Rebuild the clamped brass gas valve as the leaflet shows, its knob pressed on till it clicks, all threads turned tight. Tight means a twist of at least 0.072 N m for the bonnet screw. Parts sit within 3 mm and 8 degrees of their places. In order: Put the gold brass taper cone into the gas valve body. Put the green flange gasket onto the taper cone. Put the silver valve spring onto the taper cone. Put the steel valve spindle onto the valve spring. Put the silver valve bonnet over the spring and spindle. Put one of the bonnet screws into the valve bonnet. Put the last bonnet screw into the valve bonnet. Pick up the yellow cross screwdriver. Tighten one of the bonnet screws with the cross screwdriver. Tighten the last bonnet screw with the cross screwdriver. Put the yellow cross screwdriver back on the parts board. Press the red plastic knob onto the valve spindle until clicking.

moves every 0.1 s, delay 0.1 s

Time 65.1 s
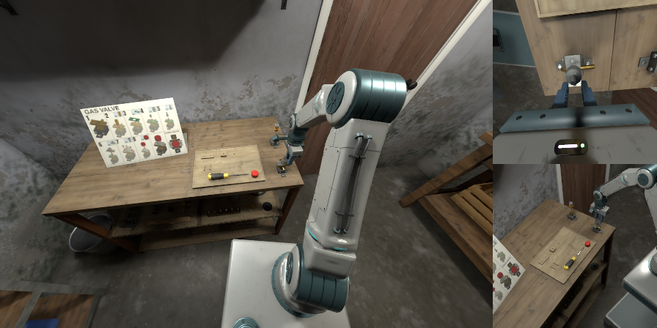C550 R549658386500600500487500599026e549540321

R500497499
R500487499
R499476499500500500524
R494465499500500498500
R486462498500500495500
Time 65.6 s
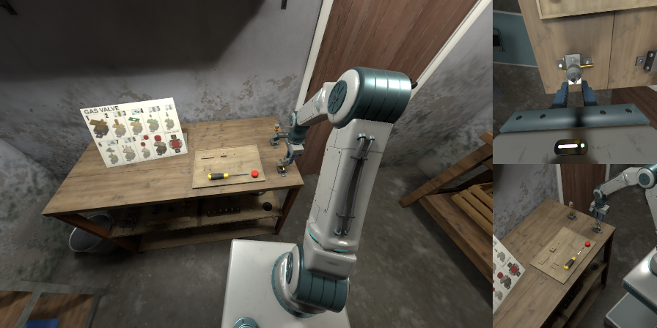C550 R548652385500600500487500599048e547536316

R473468496501500490500
R463478494502500486500
R454488492502500483500
R450494492502501482500
R448499491502501482500
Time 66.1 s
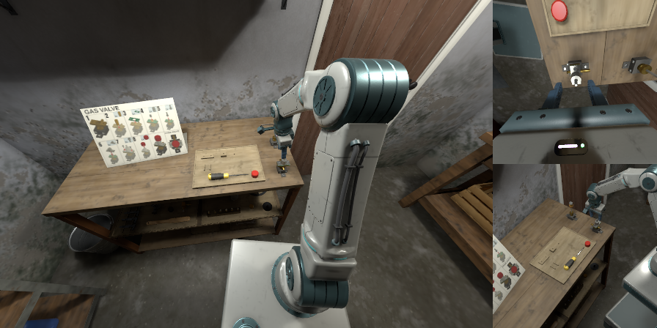C550 R532640383521598503487500599050e531532310

R447501492502501482500
R447503491502500482500
R447503491502500482500
R448504491502501482500
R448505491502501482500
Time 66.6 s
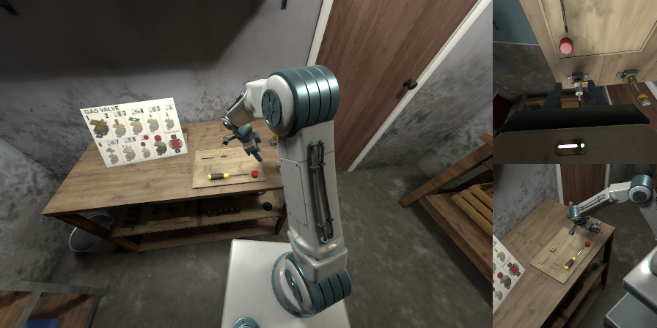C550 R509640378547588506488500599050e515536313

R448508491502500482500
R447509491502500482500
R448511491502500482500e445541506
R449513491502501482500
R452517491502501482500
